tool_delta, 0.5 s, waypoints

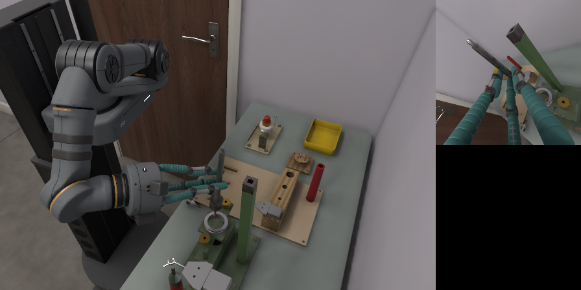R 0 536 462, 89 27 37, 37 3 -93, 22. Base. Camera 805, 0 68 73, 100 0 0

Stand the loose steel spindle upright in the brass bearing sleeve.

R459509500494510498491 B500500500
